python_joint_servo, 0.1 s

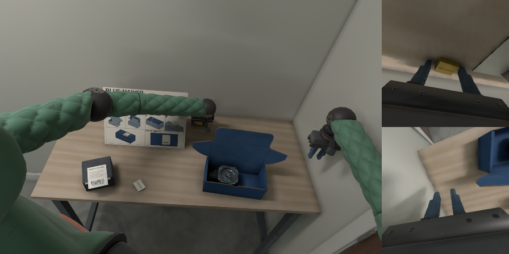R joints 54 60 -59 84 73 -87 6, 817 -565 1072, 0 0 -100, -24 97 0, 24. L joints 64 4 -93 48 46 -67 80, 983 -36 869, 36 21 -91, -39 92 6, 62. Torso joints 935. Base. Camera 65 -263 1882, 64 19 -75, 35 -93 7
right.servo_j([0.947, 1.047, -1.032, 1.469, 1.268, -1.516, 0.108])
right.gripper.move(0.024)
left.servo_j([1.125, 0.073, -1.619, 0.844, 0.810, -1.162, 1.396])
left.gripper.move(0.062)
torso.move(0.935)
base.move(0.000, 0.000, 0.000)

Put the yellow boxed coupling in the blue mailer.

right.servo_j([0.947, 1.046, -1.032, 1.467, 1.268, -1.516, 0.107])
left.servo_j([1.125, 0.073, -1.619, 0.846, 0.808, -1.162, 1.397])
left.gripper.move(0.059)
